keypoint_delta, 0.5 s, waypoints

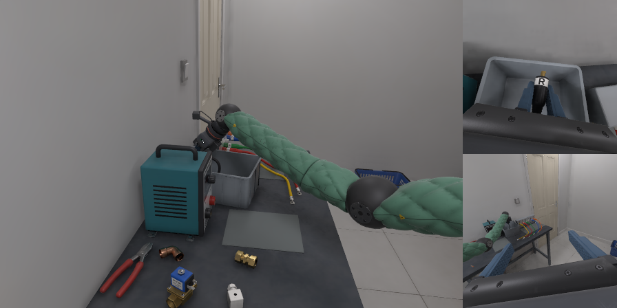R 911 91 631, -67 14 73, 72 -13 69, 110. L -124 416 1013, -60 76 26, 41 1 91, 24. Camera 540, 1 37 93, 100 -3 0

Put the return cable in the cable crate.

R500500500500500500500500500 L487572502527514497539515544
